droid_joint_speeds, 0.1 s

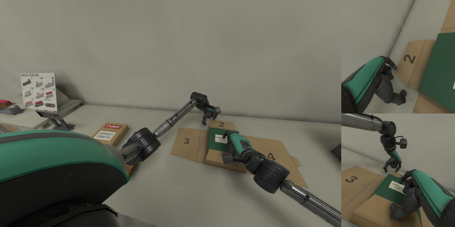R joints 65 29 -84 105 6 -40 82, 513 115 55, 24 48 -85, 83 35 43, 41, tips 15 8 114, 15 85 118, 6 43 75, -10 40 66, -22 40 60. L joints 52 24 -23 67 36 -68 -6, 672 250 17, -3 3 -100, -96 26 4, 43, tips 15 -9 117, 15 -89 119, 6 -44 75, -10 -40 66, -22 -39 60. Torso joints 228. Base. Camera 132 58 494, 59 56 -59, 64 -77 -9

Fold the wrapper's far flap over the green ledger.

[0.00, 0.00, 0.00, 0.00, 0.00, 0.00, 0.00, 0.49, 0.000, 0.000, 0.000, 0.000, 0.000, 0.000, 0.000, 0.000, 0.000, 0.000, 0.000, 0.000, 0.000, 0.000, 0.000, 0.00, 0.05, 0.02, 0.18, 0.01, -0.15, 0.08, 0.59, 0.000, 0.000, 0.000, 0.003, 0.019, -0.010, 0.000, 0.000, 0.000, 0.000, 0.000, 0.000, 0.000, 0.000, 0.000, 0.000, 0.000, 0.000, 0.00]
